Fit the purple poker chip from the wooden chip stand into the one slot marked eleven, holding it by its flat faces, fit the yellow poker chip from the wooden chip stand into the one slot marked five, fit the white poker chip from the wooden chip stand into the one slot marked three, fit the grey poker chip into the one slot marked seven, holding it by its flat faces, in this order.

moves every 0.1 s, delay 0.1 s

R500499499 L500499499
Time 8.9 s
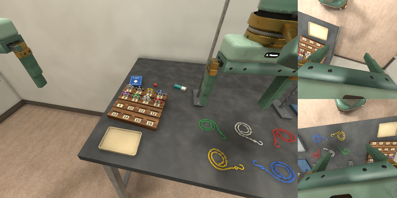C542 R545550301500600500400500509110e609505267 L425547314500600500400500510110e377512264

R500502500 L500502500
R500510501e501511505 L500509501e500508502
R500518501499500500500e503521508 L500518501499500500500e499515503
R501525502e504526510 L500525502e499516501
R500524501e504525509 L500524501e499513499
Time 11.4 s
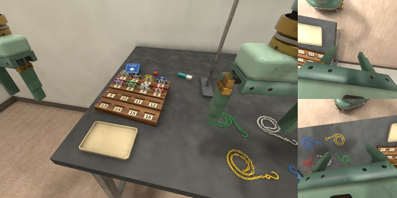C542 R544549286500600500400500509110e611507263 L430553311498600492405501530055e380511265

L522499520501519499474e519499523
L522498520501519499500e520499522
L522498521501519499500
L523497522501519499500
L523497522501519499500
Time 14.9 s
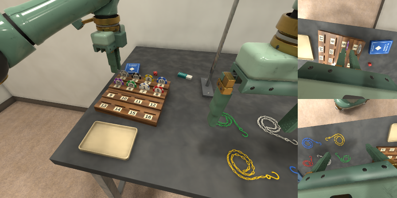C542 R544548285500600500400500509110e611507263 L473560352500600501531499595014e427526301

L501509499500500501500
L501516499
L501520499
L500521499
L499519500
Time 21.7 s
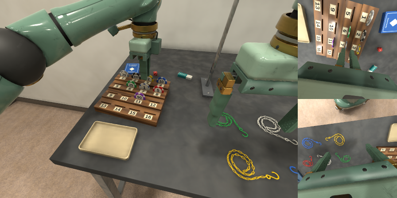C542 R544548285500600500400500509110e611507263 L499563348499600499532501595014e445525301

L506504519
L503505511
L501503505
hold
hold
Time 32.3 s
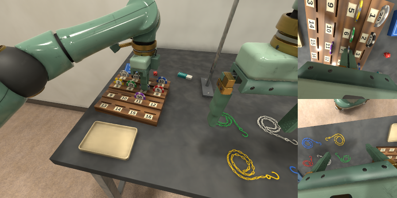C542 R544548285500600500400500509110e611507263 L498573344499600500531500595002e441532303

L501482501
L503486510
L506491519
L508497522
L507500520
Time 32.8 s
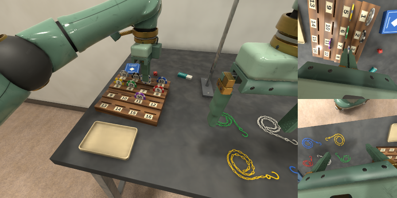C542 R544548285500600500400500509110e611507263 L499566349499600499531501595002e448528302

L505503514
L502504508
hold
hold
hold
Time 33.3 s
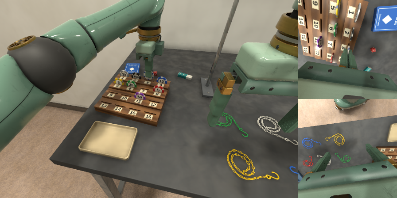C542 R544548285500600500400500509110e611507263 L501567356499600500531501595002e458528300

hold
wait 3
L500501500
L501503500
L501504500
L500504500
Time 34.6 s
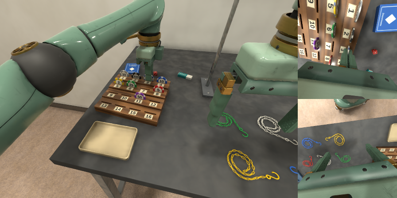C542 R544548285500600500400500509110e611507263 L501572356499600500531501595002e457530301

hold
hold
L500499499500500500512
hold
hold
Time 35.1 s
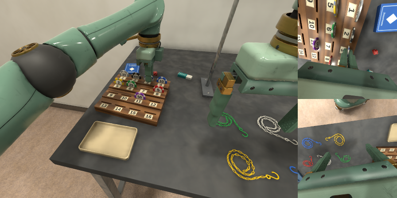C542 R544548285500600500400500509110e611507263 L501572356499600500531501595014e457531301

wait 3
L500495500
L500489500
L501483499
L498481499
L487483503
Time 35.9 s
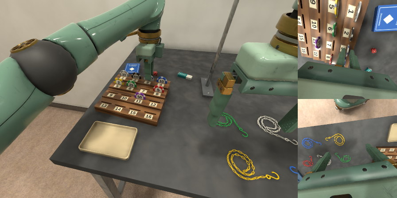C542 R544548285500600500400500509110e611507263 L502568356499600500531501595014e459528300

L476487507
L465492511
L459496513
L461500512
L469503509
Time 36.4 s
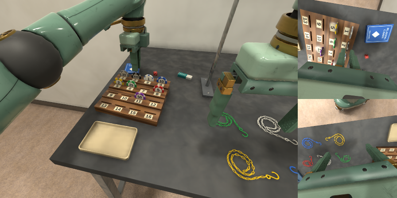C542 R544548285500600500400500509110e611507263 L488563360499600500531500595014e451526301

L480504506
L490504503
L496502501
hold
hold
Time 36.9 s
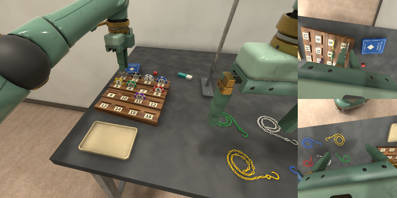C542 R544548285500600500400500509110e611507263 L478565364499600500531501595014e445528302

L500499499
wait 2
L500504499
L499509499
L499513499
L500513499
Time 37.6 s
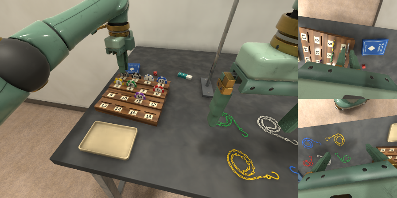C542 R544548285500600500400500509110e611507263 L478567364499600500531501595014e444529302

L500511499
L500508500
hold
hold
L500499499
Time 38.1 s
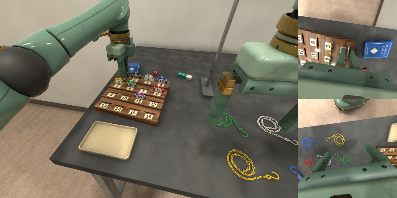C542 R544548285500600500400500509110e611507263 L478572364499600500531501595014e443532303

hold
L500499499501500500486
hold
hold
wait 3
L499495499
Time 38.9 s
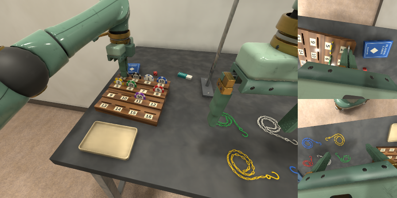C542 R544548285500600500400500509110e611507263 L478572363499600500531500595002e442533303

L499490499
L500485499
L502482498
L507482493
L514484486
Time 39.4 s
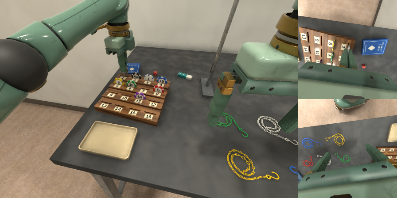C542 R544548285500600500400500509110e611507263 L478566363499600501531500595002e443529302

L523488478e496491498
L529495472499500500500
L530502470
L529507472
L523511478
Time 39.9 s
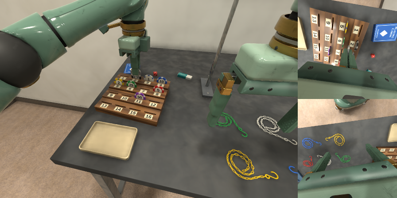C542 R544549286500600500400500509110e611507263 L492563351499600501531500595002e442526302

L516513483
L509512490
L503509496
L501504499
hold
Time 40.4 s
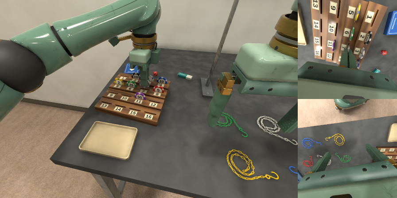C542 R544549286500600500400500509110e611507263 L498569345499600500531500595002e442530302

hold
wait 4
L500501500
L500502500
L500503499
L500504499
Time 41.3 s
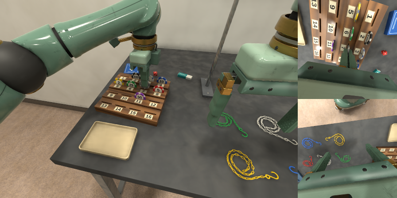C542 R544549286500600500400500509110e611507263 L498570345499600500531500595002e442530302

L499506499
L499507500
L500506500
L500504499
hold
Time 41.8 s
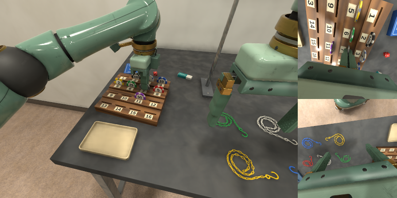C542 R544549286500600500400500509110e611507263 L498573345499600500531500595002e441532303

hold
hold
L500500499500499500512
hold
hold
L500499500
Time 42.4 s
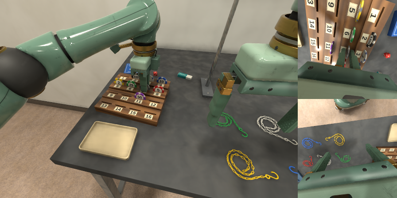C542 R544549286500600500400500509110e611507263 L498574345499600500530500595014e441533303

L500496500
L500491499
L500486499
L500481499
L500473498
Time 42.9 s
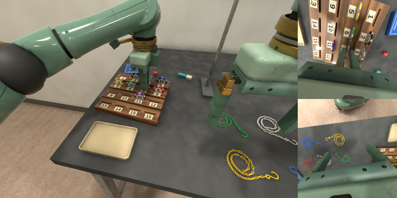C542 R544549286500600500400500509110e611507263 L498570345499600500530500595014e442531303

L499464495
L497459488
L493457478
L491463472
L490473469
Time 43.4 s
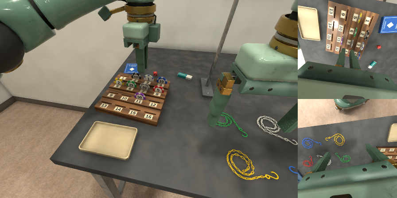C542 R544549286500600500400500509110e611507263 L496550338499600501530500595014e440518300

L491484473
L493492481
L496497489
L499499495
hold
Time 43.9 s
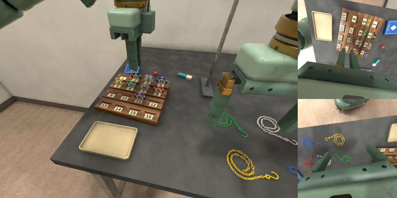C542 R544549286500600500400500509110e611507263 L493544328499600501530500595014e432510297

hold
hold
hold
hold
hold
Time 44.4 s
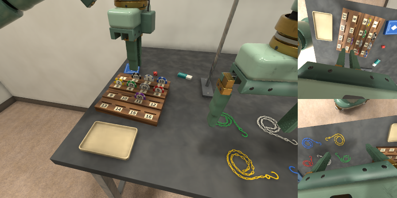C542 R544549286500600500400500509110e611507263 L493544328499600500530500595014e432510297

hold
hold
hold
hold
hold
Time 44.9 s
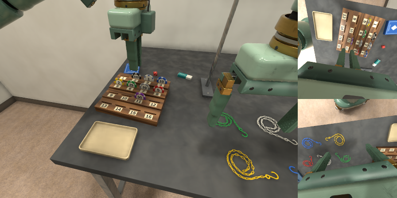C542 R544549286500600500400500509110e611507263 L493544328499600500530500595014e432510297

done
